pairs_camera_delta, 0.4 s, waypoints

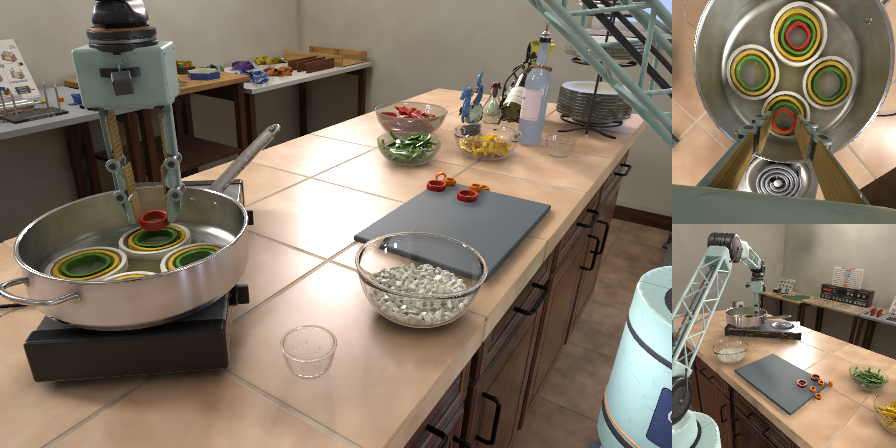R -289 -30 830, 1 90 43, -100 5 -7, 46. Base. Camera 493, 0 -90 -43

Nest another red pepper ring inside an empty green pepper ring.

position x=-3 y=+12 z=+7 rotation rx=-0.1 ry=-0.3 rz=+0.9 grip=-5 | base forward=+0 left=+0 turn_left=+0.0
